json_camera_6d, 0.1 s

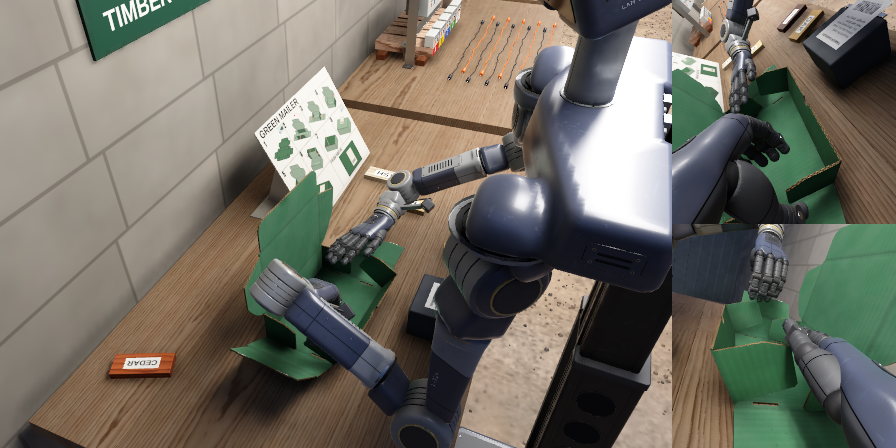R 73 109 1282, -13 99 3, -70 -7 -71, 29, tips 56 104 74, 26 141 100, 4 154 102, -17 145 97, -40 122 85. L -25 196 1042, 1 78 63, -43 57 -70, 55, tips 15 -12 124, 21 -83 126, 4 -82 125, -12 -83 122, -28 -84 109. Base. Camera 1767, -1 -78 -63
{"right": {"position": [0.073, 0.109, 1.282], "rotation": [0.700, 0.111, -0.706, -0.703, -0.069, -0.708], "gripper": 0.029, "thumb": [0.056, 0.104, 0.074], "index": [0.026, 0.141, 0.100], "middle": [0.004, 0.154, 0.102], "ring": [-0.017, 0.145, 0.097], "little": [-0.040, 0.122, 0.085]}, "left": {"position": [-0.025, 0.196, 1.042], "rotation": [0.904, 0.265, -0.336, -0.428, 0.573, -0.699], "gripper": 0.055, "thumb": [0.015, -0.012, 0.124], "index": [0.021, -0.083, 0.126], "middle": [0.004, -0.082, 0.125], "ring": [-0.012, -0.083, 0.122], "little": [-0.028, -0.084, 0.109]}, "base": [0.000, 0.000, 0.000]}

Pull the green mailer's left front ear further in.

{"right": {"position": [0.073, 0.111, 1.284], "rotation": [0.692, 0.098, -0.715, -0.713, -0.062, -0.698], "gripper": 0.029, "thumb": [0.056, 0.104, 0.074], "index": [0.027, 0.144, 0.096], "middle": [0.004, 0.154, 0.102], "ring": [-0.018, 0.145, 0.097], "little": [-0.042, 0.118, 0.089]}, "left": {"position": [-0.025, 0.202, 1.046], "rotation": [0.903, 0.265, -0.337, -0.429, 0.572, -0.699], "gripper": 0.048, "thumb": [0.015, -0.016, 0.124], "index": [0.021, -0.080, 0.126], "middle": [0.004, -0.077, 0.125], "ring": [-0.012, -0.078, 0.122], "little": [-0.028, -0.079, 0.109]}, "base": [0.000, 0.000, 0.000]}
